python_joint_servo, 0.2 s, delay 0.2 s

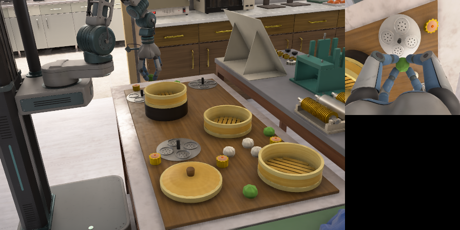R joints 13 -50 13 133 1 35 8, 450 133 822, 1 -1 -100, 87 49 0, 32, tips 0 -25 157, 26 0 157, 0 25 158, -26 0 157. Torso joints 540. Base. Camera 225 -1367 1306, 19 89 -42, 97 -23 -5
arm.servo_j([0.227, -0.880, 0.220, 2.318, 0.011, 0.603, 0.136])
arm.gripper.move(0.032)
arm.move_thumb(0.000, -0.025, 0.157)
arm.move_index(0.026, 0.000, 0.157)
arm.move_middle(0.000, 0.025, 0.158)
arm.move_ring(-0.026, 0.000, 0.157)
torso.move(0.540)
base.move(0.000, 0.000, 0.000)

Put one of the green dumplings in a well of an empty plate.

arm.servo_j([0.131, -0.917, 0.307, 2.367, -0.001, 0.468, 0.286])
arm.gripper.move(0.017)
arm.move_thumb(0.000, -0.021, 0.156)
arm.move_index(0.019, 0.000, 0.154)
arm.move_middle(0.000, 0.018, 0.155)
arm.move_ring(-0.018, 0.000, 0.154)
